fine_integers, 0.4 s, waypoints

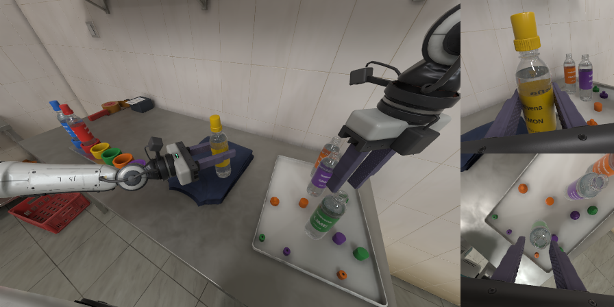R 420 -171 238, 2 2 -100, 42 -91 -1, 44. L 520 122 203, 70 -71 -7, -71 -70 0, 50. Base. Head 14 40. Camera 153 20 503, 74 18 -64, 24 -97 0
41960,-17106,23776,-30536,-6652,-408,4445,51991,12180,20312,18285,-7644,17014,4983,0,0,0,2395,6999

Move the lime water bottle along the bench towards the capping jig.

41761,-17978,22776,-30730,-6447,10,4445,56419,23555,21312,18955,-4927,19700,4716,25,-9,-5,2419,7001
